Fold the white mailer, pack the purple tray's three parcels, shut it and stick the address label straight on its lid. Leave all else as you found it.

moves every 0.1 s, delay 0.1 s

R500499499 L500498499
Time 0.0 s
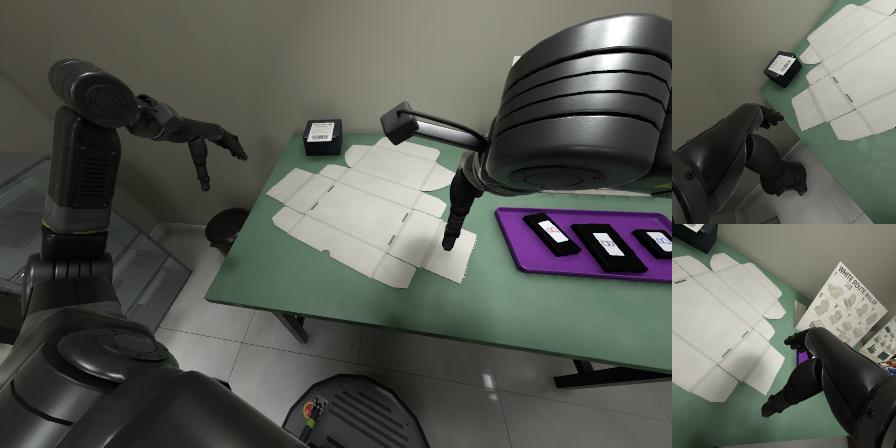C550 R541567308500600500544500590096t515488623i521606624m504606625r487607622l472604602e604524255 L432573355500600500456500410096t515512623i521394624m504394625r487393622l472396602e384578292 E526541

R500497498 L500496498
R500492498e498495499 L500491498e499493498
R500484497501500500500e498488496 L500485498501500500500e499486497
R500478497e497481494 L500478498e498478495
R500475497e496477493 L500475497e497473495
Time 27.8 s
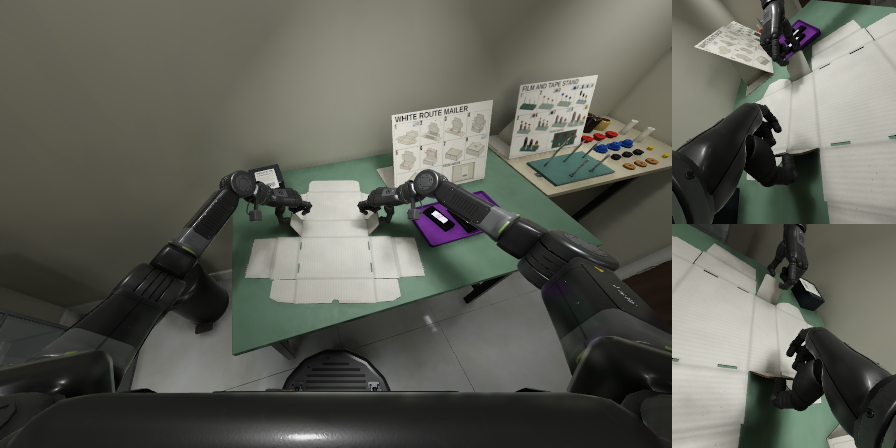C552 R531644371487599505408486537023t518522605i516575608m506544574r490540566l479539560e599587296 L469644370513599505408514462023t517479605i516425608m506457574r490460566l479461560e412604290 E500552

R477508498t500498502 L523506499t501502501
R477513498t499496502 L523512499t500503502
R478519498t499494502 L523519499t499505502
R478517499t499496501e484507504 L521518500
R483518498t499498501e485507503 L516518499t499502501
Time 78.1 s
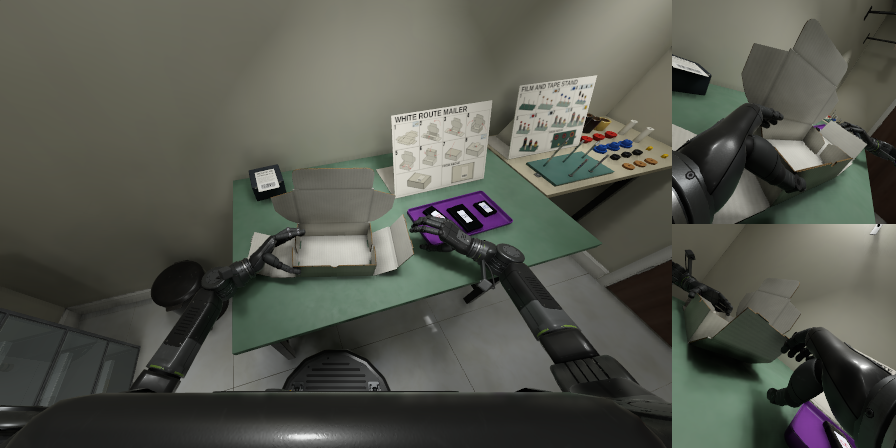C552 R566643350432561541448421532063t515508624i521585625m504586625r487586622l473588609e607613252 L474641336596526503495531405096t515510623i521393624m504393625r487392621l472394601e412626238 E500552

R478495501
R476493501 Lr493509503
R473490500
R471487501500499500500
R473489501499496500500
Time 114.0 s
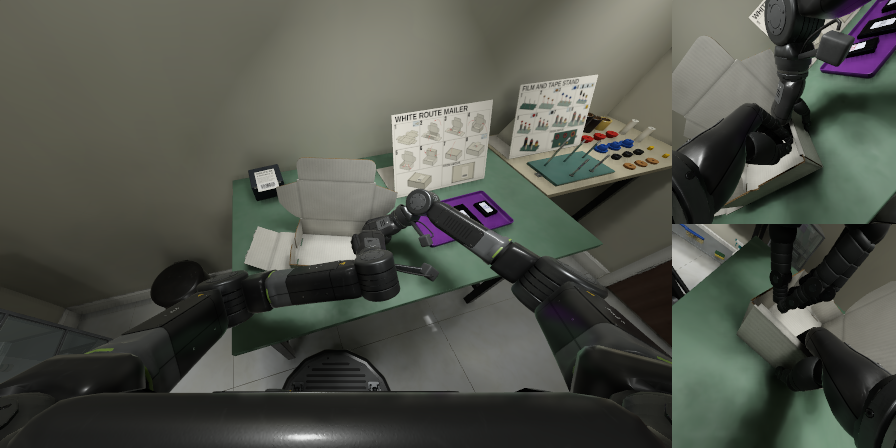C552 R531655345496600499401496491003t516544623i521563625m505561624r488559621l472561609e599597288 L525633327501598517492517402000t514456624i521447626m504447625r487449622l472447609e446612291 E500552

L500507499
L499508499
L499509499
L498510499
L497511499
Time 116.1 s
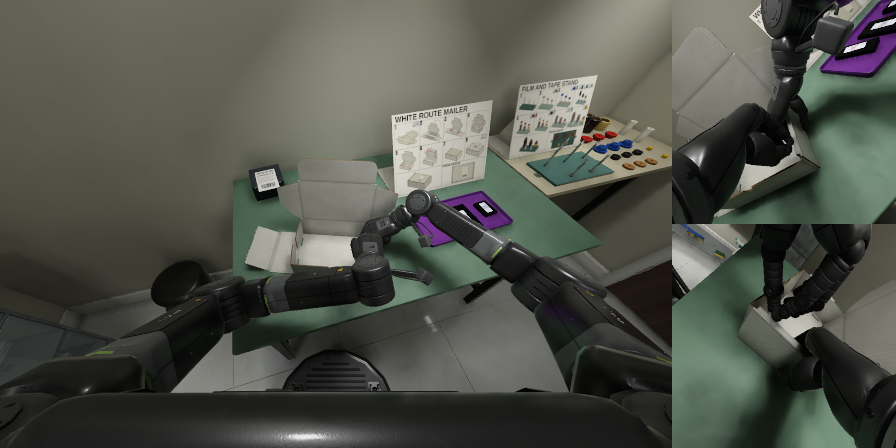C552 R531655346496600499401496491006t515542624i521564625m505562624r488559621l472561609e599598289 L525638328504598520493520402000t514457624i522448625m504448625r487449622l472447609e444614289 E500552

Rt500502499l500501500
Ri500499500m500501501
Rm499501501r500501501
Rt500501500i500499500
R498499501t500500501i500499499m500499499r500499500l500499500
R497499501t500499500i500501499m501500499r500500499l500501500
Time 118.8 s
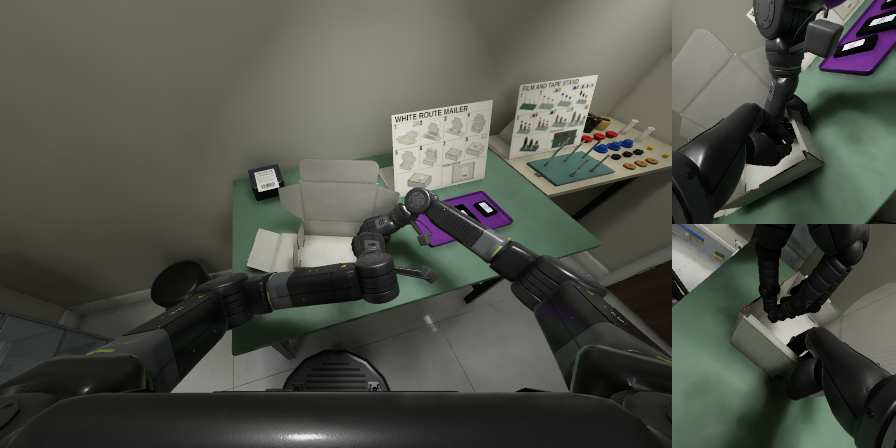C552 R530653346496600499401496491024t515529624i521568625m504568625r488563622l473565609e598597289 L525636327501598517492517402000t514456623i521447625m504448625r487449622l472447609e446613290 E500552

L506500499
Rt500499500 L502506499
L499509499
L497510499
Rt501500500 L497510499
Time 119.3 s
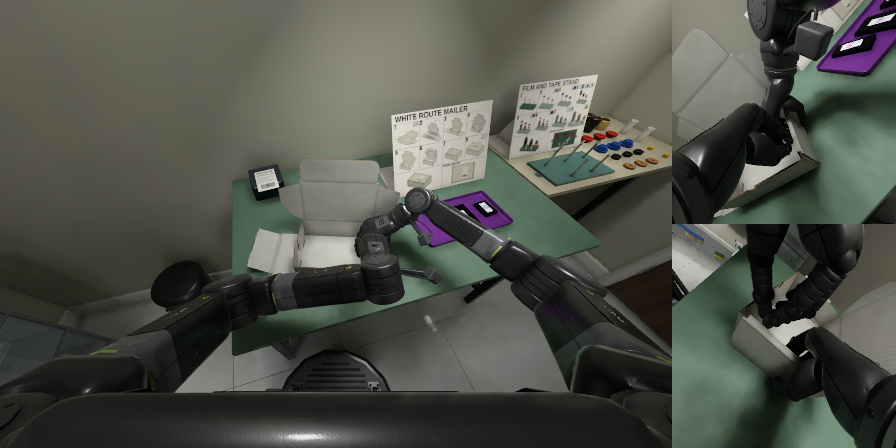C552 R530654346496600499401496491027t514527624i521568626m504568625r488563622l473565609e598597289 L527637327501598517493517402000t514456623i521447625m504448625r487449622l472447609e448613290 E500552

Rt501501500 L496513499i500502500
Rt501502500 L496514499
Li500501500
L497515499
Rt500501500r500499500l500499500
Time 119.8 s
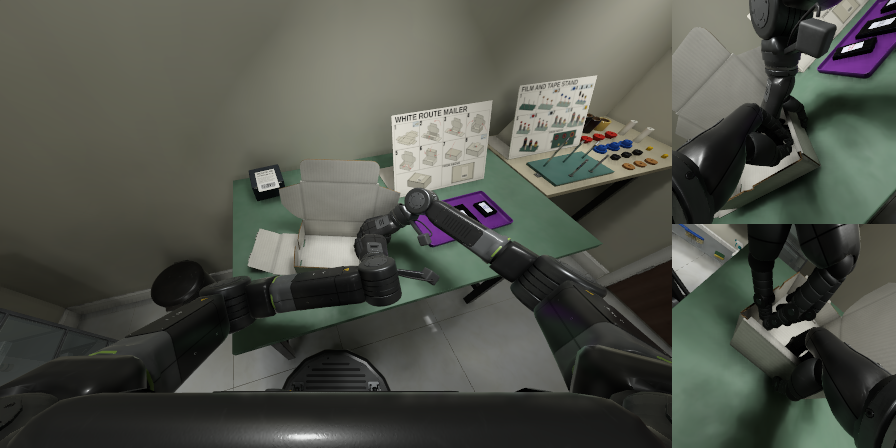C552 R530654346496600499401496491026t515527624i521568626m504568625r488563622l473565609e598597290 L527638328503598519493519402000t514457624i522449625m504448625r487449622l472447609e447614290 E500552

L496515498t501497499
hold
hold
Rt500501500 L497515499
Rt501500500
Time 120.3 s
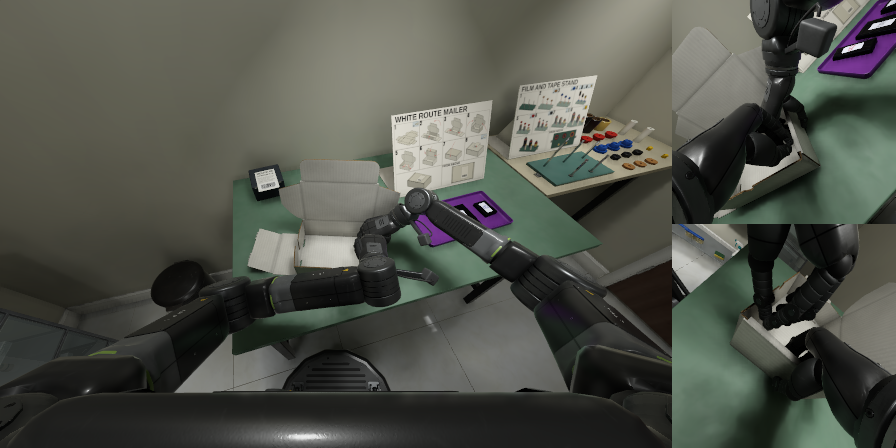C552 R530654346496600499401496491026t515527624i521568626m504568625r488563622l473564609e598597290 L527638328503598520494520402000t514457624i522448625m504448625r487449622l472447609e447614289 E500552

R500500500t500504499i500497499m500499500
R500500500500501500500t501509498i500495499m500497500
R501501499500502500500t501514496i500493498m500496499
R501501499500503500500
R501501498500503500500t502512497i499493498m500497499r500499500l500499500 Li501500500
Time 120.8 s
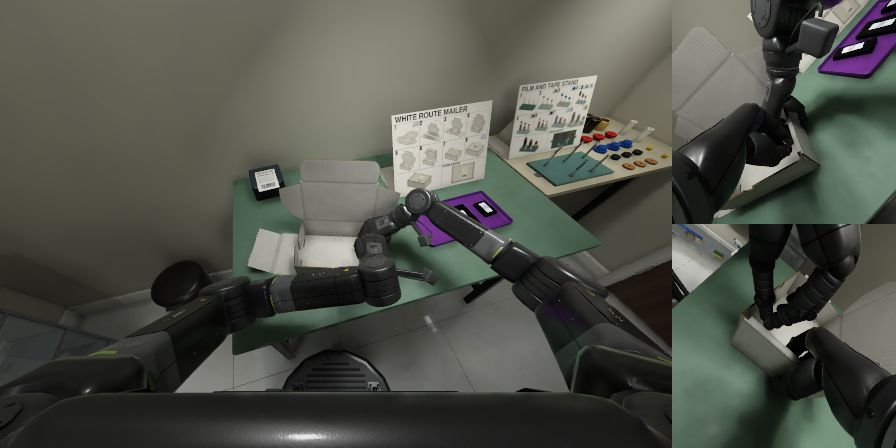C552 R530654346496600500400496492021t515530623i521565625m504566625r488563622l473564609e599597289 L527638328503598520494520402000t514457624i521449625m504448625r487449622l472447609e447614289 E500552

R500500498500502500500t502510498 Lt501497499
R500500498500502500500 Li500499500
Rt503509498i500494499m500499500r500499500l500499500
R499501499499501500500i500493499
R499502499t504509498m500498500r500498500l500499500
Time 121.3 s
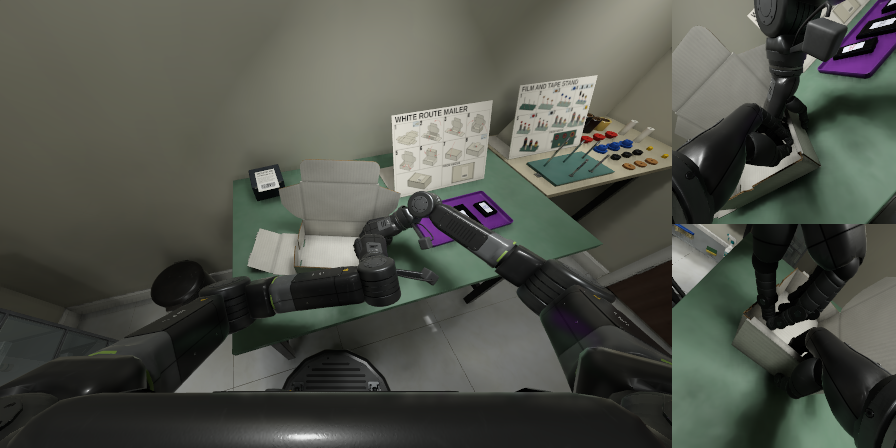C552 R531654345496600500400496496015t513534623i520564624m504563624r488562622l473564609e601597287 L527638328503598519494520402000t514457624i522449624m504448625r487449622l472447609e447614289 E500552

Ri500493498l500498500
Rt504510497m500498500r500498500
Ri500493498l500498500
hold
Rt504510497
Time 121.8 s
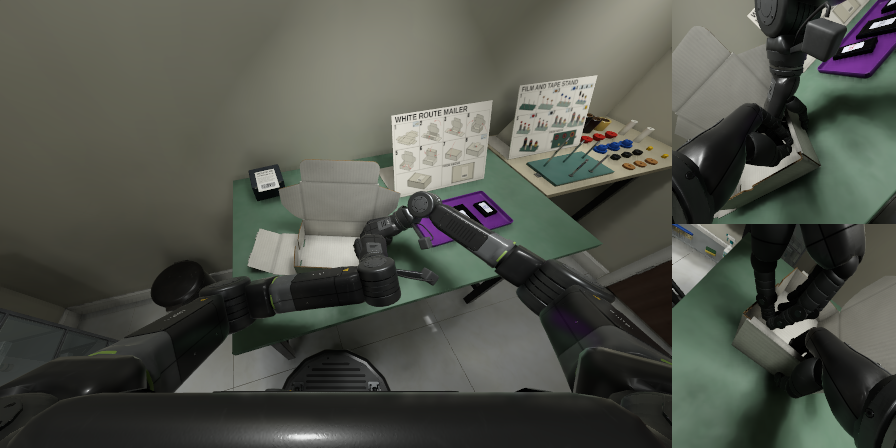C552 R531654345496600500400496497012t514535623i521562625m504562624r488560622l473561609e601598287 L527638328503598519494520402000t514457623i522448624m504448625r487449622l472447609e447614289 E500552

Rt504513496i500492498m500498499 Lt501498499
Rt505522492i499488496m500495498
Rt505523491i499487495
Rt505523490i499487495m500495498r500498500l500499500
Rt506523491i500486495r500495498
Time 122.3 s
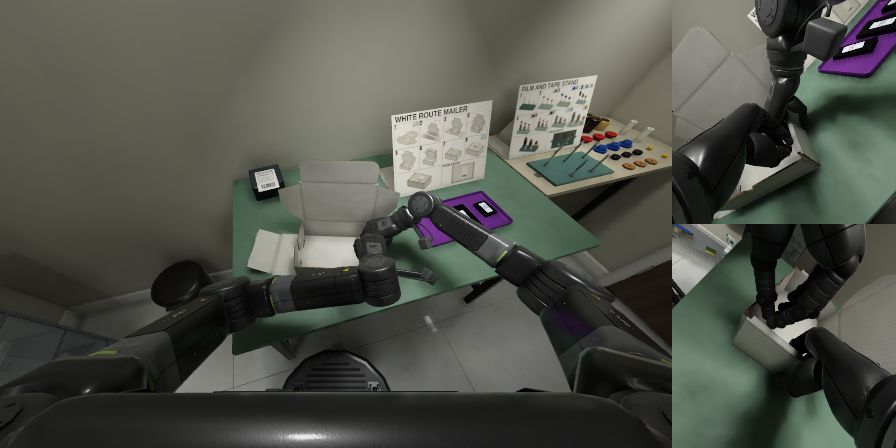C552 R531654345496600500400496497009t514536623i520561625m504560624r488559622l473560609e601598287 L527638328503598519494520402000t514457623i521449624m504448625r487449622l472447609e447614289 E500552

hold
Li501499501
Lt500498499
hold
hold
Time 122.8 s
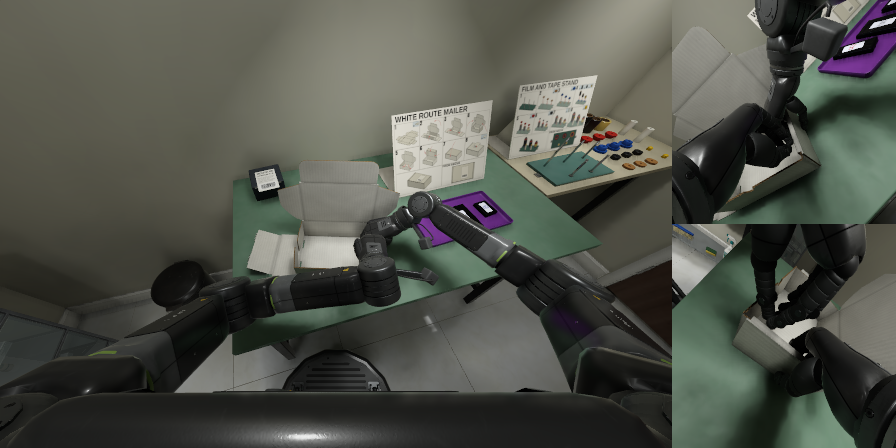C552 R531654345496600500400496496009t514537623i521560625m504560624r487558622l473559609e601598287 L527638328503598519494520402000t513458623i522449624m504448625r487449622l472447609e447614289 E500552

Rt506527488i499484494m501494498 L498514498
Rt506528487i499483494r501495498 L498513498
Rt507529486i499482493m501493497l500499500 L498512498t501497499
hold
Rm500493497 L499510498498500502500
Li500499501e500499501
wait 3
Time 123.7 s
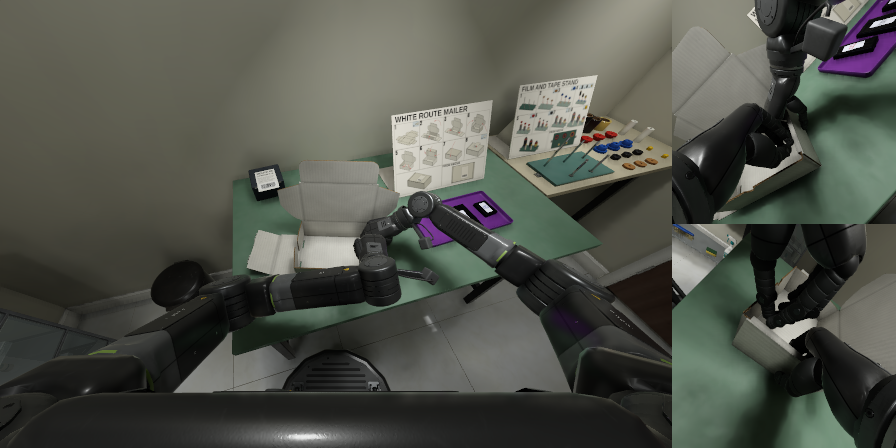C552 R531654345496600499400496496008t514537623i520560625m504559624r488558622l473559609e601598287 L527638328502598519494519402000t513458623i522449625m504448625r487449622l472447609e447613290 E500552

L499509498
L499508498
L499507498
L499506499
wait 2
R498502499t506522491i500487495m500495498r500496499 L499509498
Rt505514495i500491497m500497499r500497499 L498512498
R499503499t505510497i500494498m500498499r500498499 L498514498
Rt505507498i500495499m500499500 L497515498
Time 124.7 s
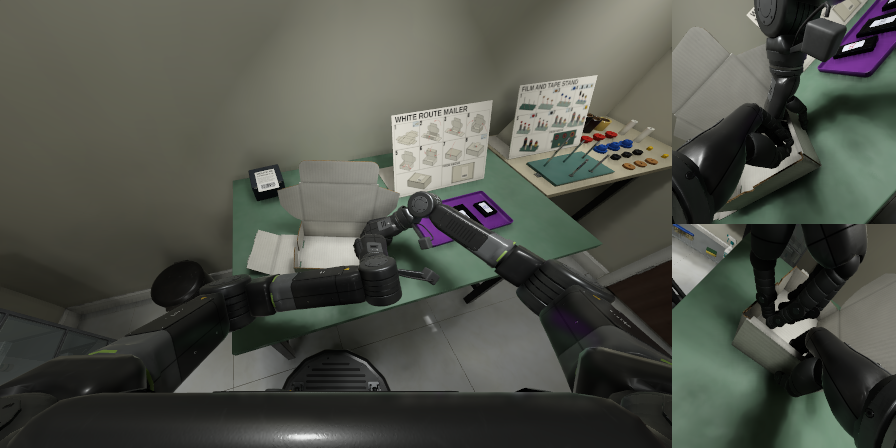C552 R531654345496600499400496496008t515537623i521560625m504559624r487558622l473559609e600598287 L527638328502598519494519402000t513458623i522449625m504448625r487449622l472447609e447614290 E500552

R499504499t504505499i500497499 L497516499
Rt503504499m500500501r500499500
Rt502503499i500498499
Ri500499500m500501500
Rt501503500m500501500
R500503500t500502500i500499500
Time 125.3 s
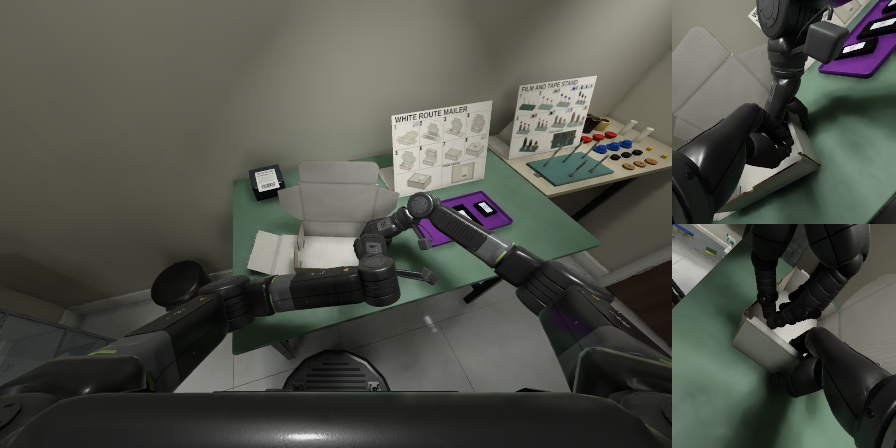C552 R531655345496600500400496496012t516534624i521560625m504560625r487558622l473559609e601598288 L527638328503598520494520402000t513458623i522450625m504448625r487449622l472447609e447614290 E500552

Lt501498500i500498501
Rt500501500i500499500 Lt501497499
Rt500500499i500500499r500499500 Lt501497499
Rt500499500i500501500m500501500r500501500l500501500 L497517498
Rt500498500i500502500m500502500r500502500l500502500
Rt500498500i500503500m500503500r500503500l500503500
Rt500497500i500503500m500503500r500504500l500504500
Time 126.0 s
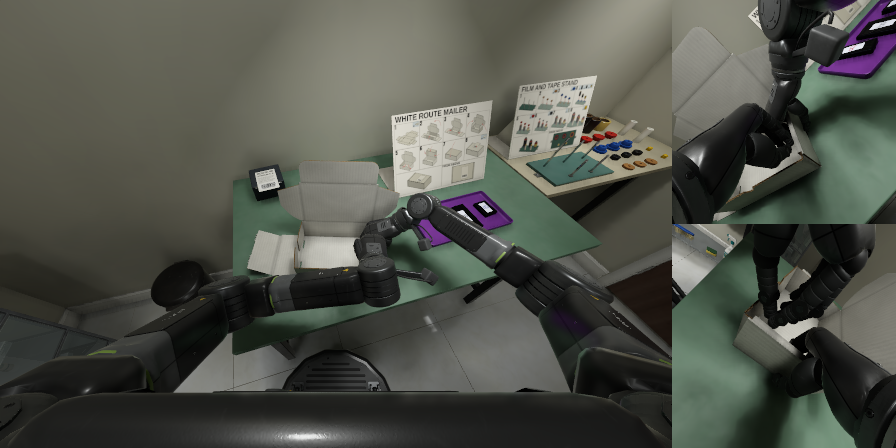C552 R531655345496600500400496496014t516532624i521562625m504562625r487559622l473559609e600598287 L527638328503598520494520402000t513458623i522450625m504448625r487449622l472447609e447614290 E500552

Rt500495500i500505500m500504500r500509500l500509500
Rt500495500m500504500l500509500
hold
hold
R499499501 L497514499
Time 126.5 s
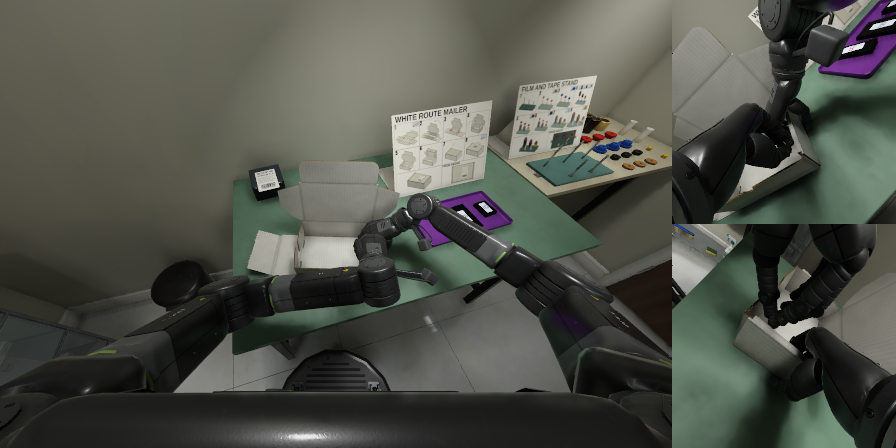C552 R531655345496600499400496496026t515527624i521567625m504567625r487568622l473570609e600598287 L527638328503598520494520402000t513458623i522450625m504448625r487449622l472447609e447614290 E500552

R500497501 L498511499
R500496501500498500500 L499504499
R500495501500496500500 L500496499
R499496501500495500500 L500492499
L500492500
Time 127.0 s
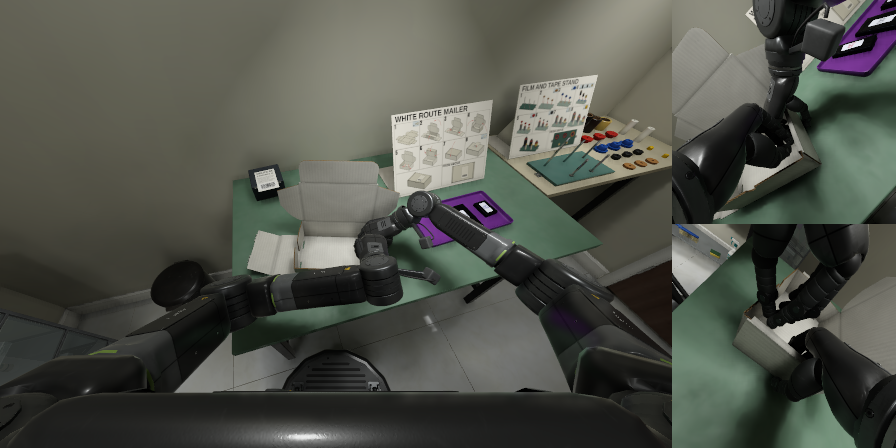C552 R531654344496600499400496493027t515526624i521568625m504567625r487569622l473570609e600597287 L527637327501598518494518402000t513457623i522448626m504448625r487449622l472447609e447614289 E500552

L499496499
Li500501499
Ri500499501
Rt499502500i500501500m500498500r500497500l499498500 L499499499t501497499
Rt499500500m500496500r500495500l499495500 L499497499t501497500
Rr500495500 L499496499
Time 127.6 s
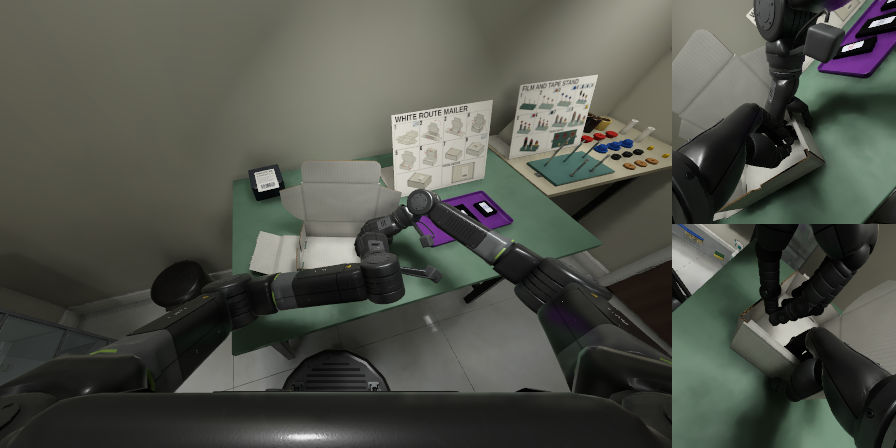C552 R531654345496600499400496491027t515526624i521568626m504567625r487568622l473570609e600597288 L527636327501598517493517402000t513457623i522448625m504448625r487449622l472447609e448613290 E500552

R499500499t500501500i500499500m500501500l500496500 L499496499
Rt501507499i500496500m500501500
R499501499t501511498i500494499m500500499r500499500 Lt501497499i499502499
Rt501511497m500498499
R499501499t501509498i500494499m500497500
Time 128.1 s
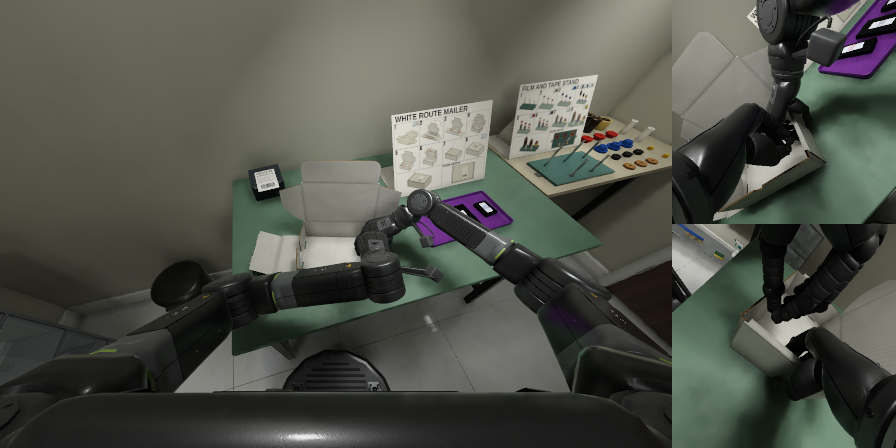C552 R531654345496600499400496491023t515529624i521567625m504566625r487563622l472565609e599597288 L527635327501598517493517402000t514456623i522447625m504447626r487449622l472447609e448613290 E500552

Ri499494499r500498500l500499500
R499500499i499493499m500498500
Rt500506499m500497499r500498500l500498500
R499501499t500507498i500493498r500498500l500498500
Rl500498500
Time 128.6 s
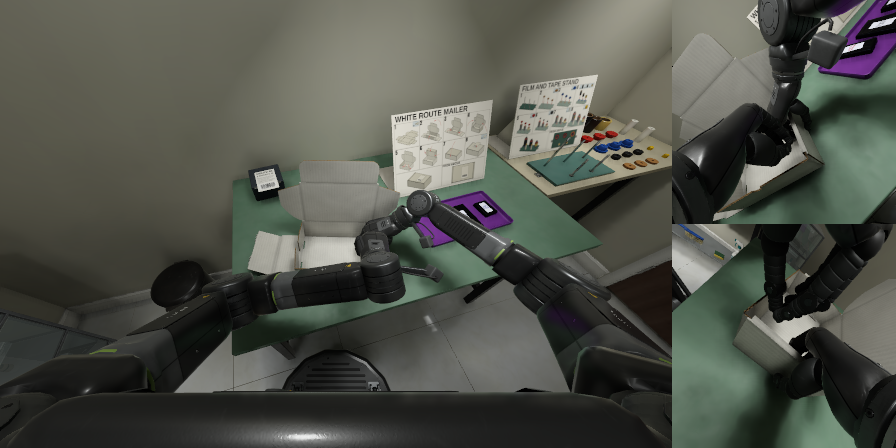C552 R531655344496600499400496491017t515532623i521565625m504564625r487561622l472564609e599598288 L527635327501598517493517402000t513456623i521447625m504447626r487449622l472447609e448613290 E500552

Rt501508498
hold
hold
Rt501505499i500497499 L503503500500498500500
Rt501503500i500498500r500499500 L506506500500497500500
Rt501502500m500500501 L505509499
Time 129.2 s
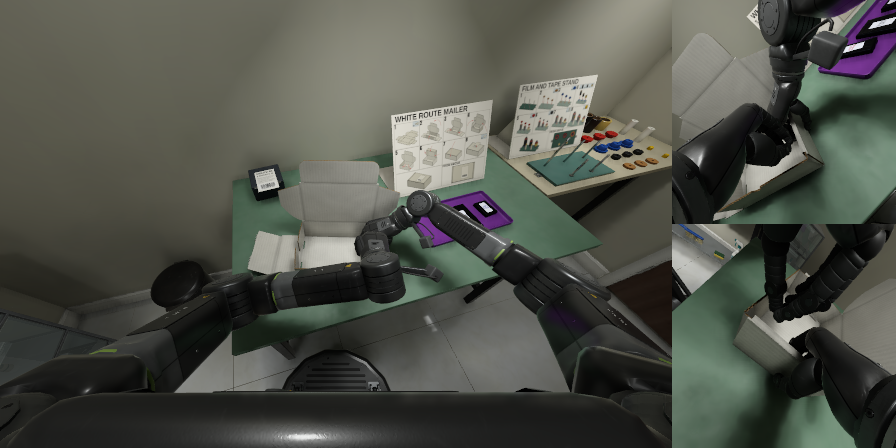C552 R531655344496600499400496491015t515533623i521563625m504562624r487560622l472561609e599598288 L527635327501598517494517402000t513456623i521447625m504447626r487449622l472447609e449613290 E500552

Rt500501500i500498500 L501509499500499500500
Rt500501500 L498510499e497501499
R499501500t500501500 L496513499i500502500
R499502500t500501500 L496515499t502498500
Ri500499500 L496517499i500501500
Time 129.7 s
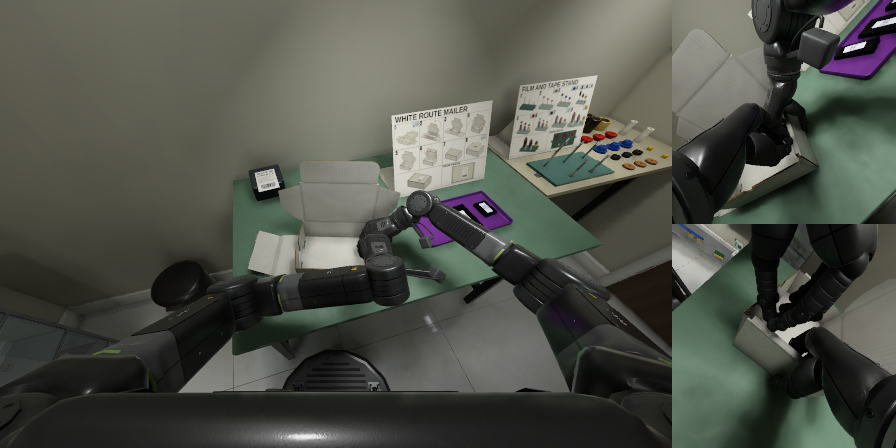C552 R531655345496600499400496491017t515531624i521564625m504563625r487560622l472561609e599598288 L529638328501598519497519402000t513456623i521448625m504447626r487449622l472447609e450613290 E500552

R500503500t500503500i500498500m500499500r500499499l500498500 L496518498
L496519498
R500502501 Lt501498499
Rl500499500
R499502501r500501500
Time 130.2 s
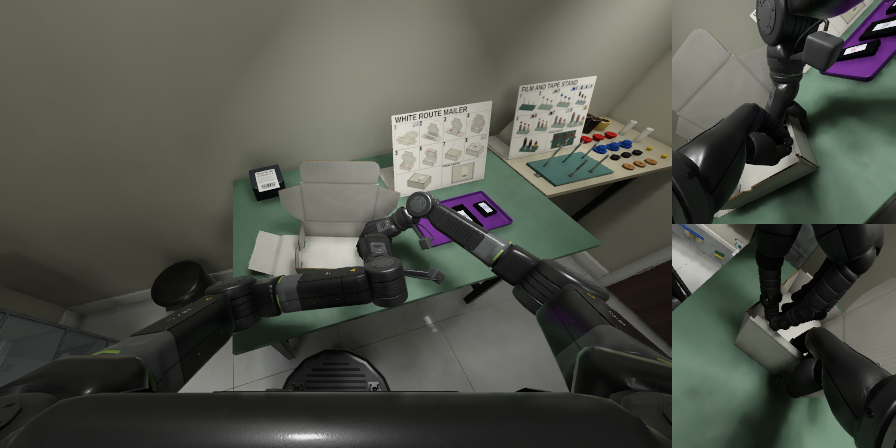C552 R531656345496600499400496491016t515531624i521563626m504562625r487559621l472560609e599598288 L529638328503598520497520402000t513457624i521449625m504447626r487449622l472447609e450614290 E500552

hold
Li500500501
Rt501503499
hold
Rt501511497i499494498m500497499 L497516499t502496499
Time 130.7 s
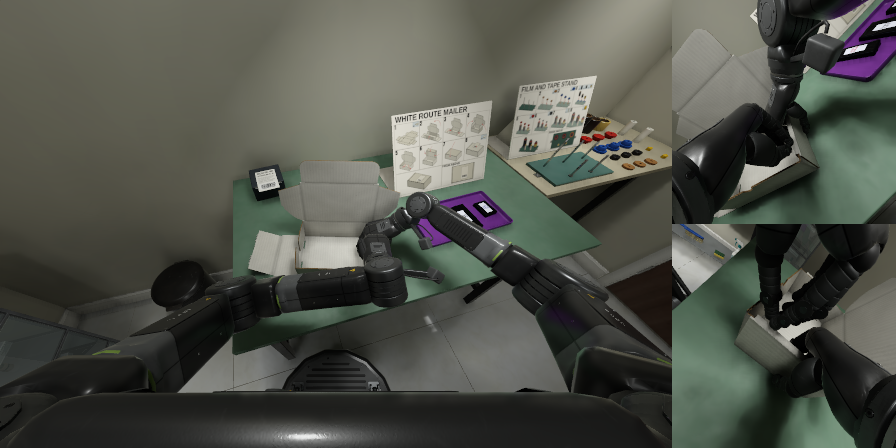C552 R531656345496600499400496491016t515531624i521563626m504562625r487560621l472559609e599598288 L529638328503598520497520402000t513458624i521449625m504447626r487449622l472447609e450614290 E500552

Rt503522493i499488496m500494498r501498500 L498510499
R500500502t504533485i499483493m501491496r501497499 L499504499
R499498501t504532485i499484494r501496499 L499498499i500500499
R498496501t504527487i499484494m501492497l500498500 L499494499t501497499
R498495501i500483493r500497499 L499493499i500501499
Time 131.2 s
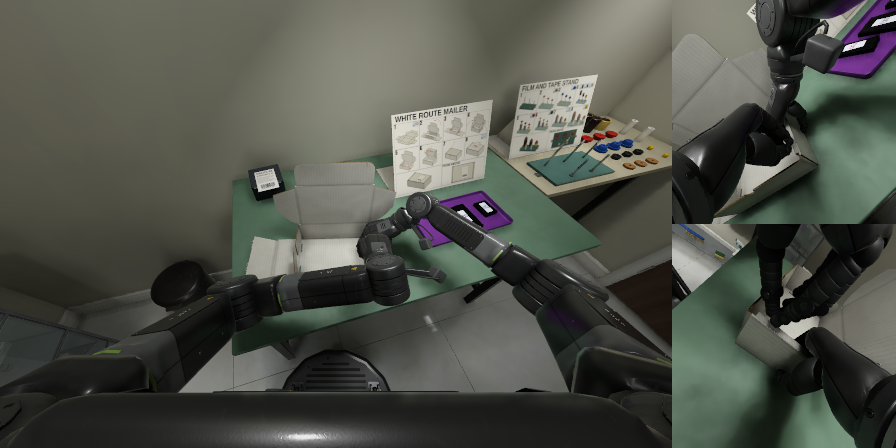C552 R531656344496600499400496491004t515540622i520559624m504558624r488558621l472559609e599598287 L529637327500598518496518402000t513457623i521447625m504447626r487449622l472447609e450613289 E500552

R499496500m500491496 L499495499
R499497499t505526488i500482493m500490496r500497499l500498500 L499497499
Rm500491496
hold
hold
Rt503525489i497485494m500494497 L497501500500497500500
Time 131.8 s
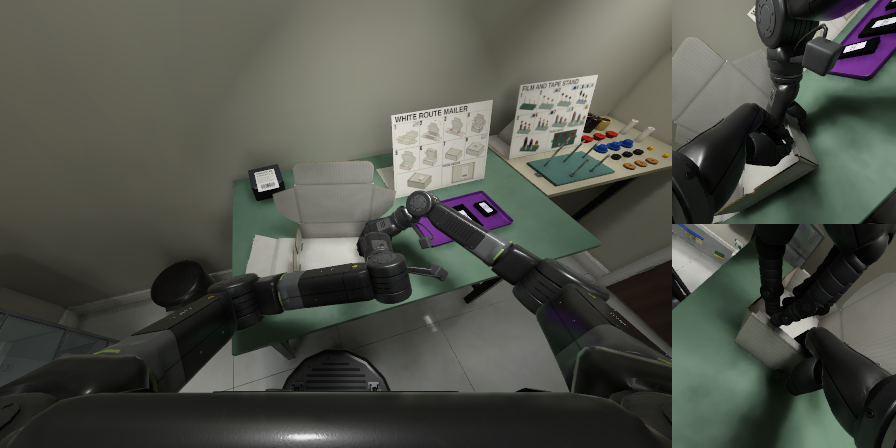C552 R531655344496600499400496491004t516539623i523558625m504557624r488557621l472556609e599598288 L529636327500598517496517402000t513456623i522447625m504447626r487449622l472447609e451613290 E500552

Rt502518493i497489496m500495498r500499500 L495504501500495500500
Rt501513495i497491497m500497499l501500500 L496507501500495500500i500502499
R499499499t501510497i498493498l501499500 L497509500
Rt501507498i499494498 L497510499
R499499499t501506498m500497499l499500500 L496513499
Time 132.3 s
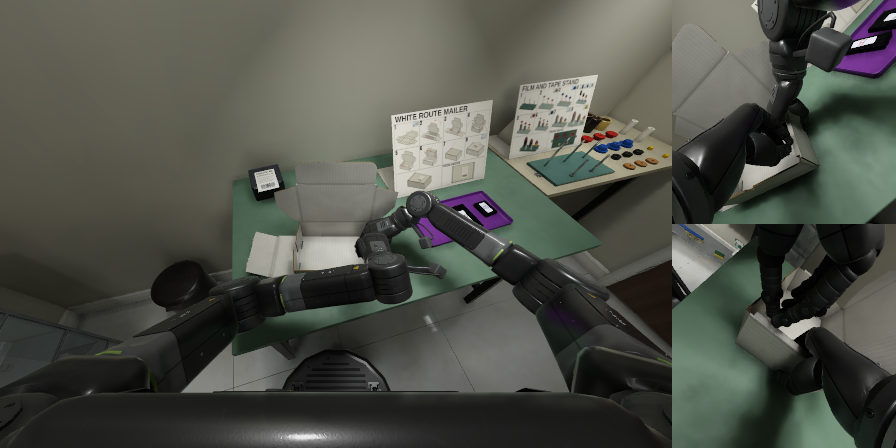C552 R531655345496600499400496491005t515538623i521559625m504558625r488557621l473556609e599598288 L528637328499598518502518402000t513457623i522448625m504447626r487449622l472447609e452614289 E500552

R499499499t501505498 L496515498e494502499
R499499499i500495498m500498499r500501500 L496517498
R499499499t502504498i500496498m500499499 L496517497
R500500500t502506499i500496499m500498500 L496518497
Rt502505499
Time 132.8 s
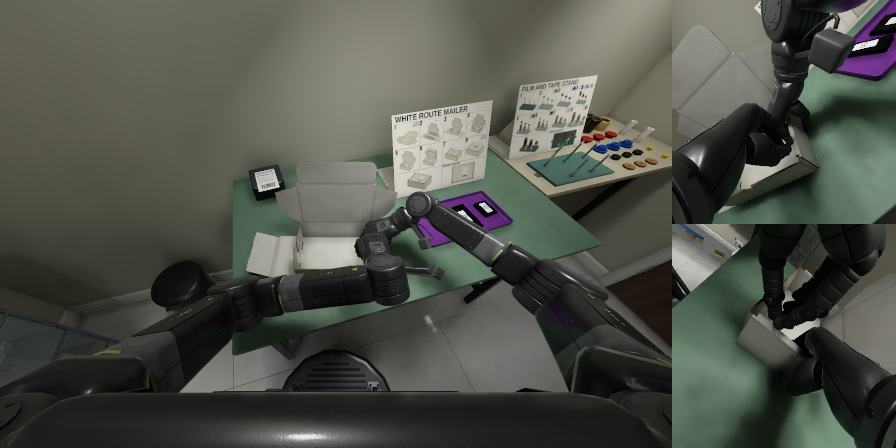C552 R531656345496600499400496491006t515537624i521558625m504557625r488557621l472556609e599598288 L528638329501598520502520402000t513456623i522448624m504447626r487449622l472447609e451614289 E500552

hold
Rm500498499
Li499502500
Lt502497499
Rt501503499i500498499
Rt500499500i500499500m500500501 Li500502500
